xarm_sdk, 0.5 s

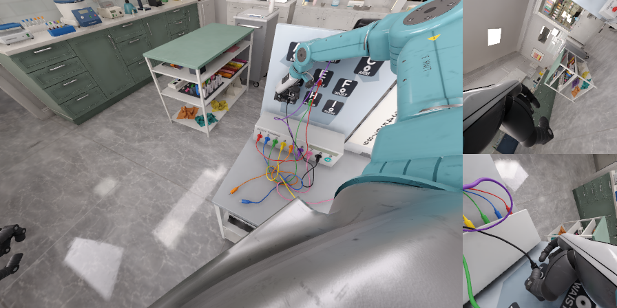R 498 -604 195, -12 -53 -84, 76 50 -42, 10, tips 20 30 106, 19 65 107, 7 44 65. L 429 338 182, 55 -6 -83, -71 50 -50, 13, tips 18 -27 107, 17 -67 108, 7 -43 74. Base. Head -33 52. Camera 117 -41 598, 51 -34 -79, -55 -84 0
right.set_servo_cartesian([497.6, -604.1, 194.7, -153.6, 20.0, 132.7])
right.set_gripper_position(90)
right.move_thumb(20.3, 29.6, 105.6)
right.move_index(19.3, 65.2, 107.3)
right.move_middle(6.6, 44.4, 64.7)
left.set_servo_cartesian([428.8, 337.8, 181.9, -149.0, 13.4, -117.4])
left.set_gripper_position(111)
left.move_thumb(17.9, -27.4, 106.7)
left.move_index(17.2, -66.8, 107.8)
left.move_middle(6.7, -43.2, 73.6)
base.move(0.0, 0.0, 0.0)
head.move(-33.3, 52.0)

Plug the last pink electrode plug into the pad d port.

right.set_servo_cartesian([503.2, -518.1, 266.1, -176.2, 12.9, 124.2])
right.set_gripper_position(114)
right.move_thumb(17.9, 27.5, 106.1)
right.move_index(17.9, 66.8, 107.3)
right.move_middle(6.6, 43.5, 73.6)
left.set_servo_cartesian([428.8, 337.9, 182.0, -149.0, 13.4, -117.4])
left.set_gripper_position(110)
left.move_thumb(17.8, -27.5, 106.7)
left.move_index(17.0, -66.6, 107.8)
left.move_middle(6.7, -43.2, 73.7)
head.move(-33.2, 52.0)
